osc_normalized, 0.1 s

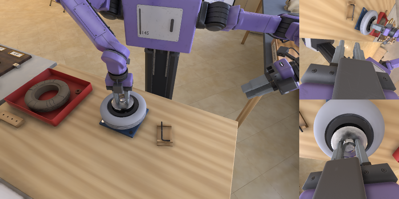R 446 -83 124, 0 0 -100, 18 -98 0, 32. L 431 358 257, 6 -70 -71, 6 -70 71, 25. Base. Camera 888 120 637, -67 -13 -73, -21 98 2

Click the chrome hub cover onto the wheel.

[-0.001, 0.000, -0.028, 0.000, 0.000, 0.000, 0.53, 0.000, 0.000, 0.000, 0.000, 0.000, 0.000, 0.47, 0.000, 0.000, 0.000]
